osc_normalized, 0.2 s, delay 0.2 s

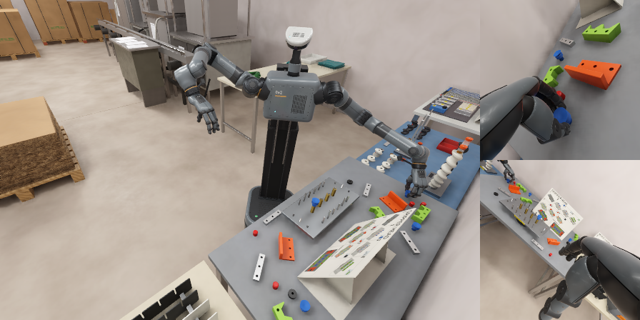R 452 -380 406, 1 0 -100, 58 82 1, 96, tips 17 -13 122, 29 106 123, 6 107 125, -18 107 121. L 330 695 35, 0 0 -100, -100 -5 0, 22, tips 16 -26 123, 25 -65 125, 6 -65 124, -13 -40 62. Base. Camera 1324 -111 898, -79 -10 -61, -15 99 2

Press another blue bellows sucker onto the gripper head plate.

[0.000, 0.000, 0.000, 0.000, 0.000, 0.000, -1.00, 0.000, 0.000, 0.000, 0.000, 0.000, 0.000, 0.000, 0.000, 0.000, 0.000, 0.000, 0.000, 0.000, -0.004, 0.142, 0.000, 0.000, 0.000, 0.84, 0.000, 0.000, 0.000, 0.000, 0.000, 0.000, 0.000, 0.000, 0.000, 0.000, -0.006, -0.005, 0.000, 0.000, 0.000]
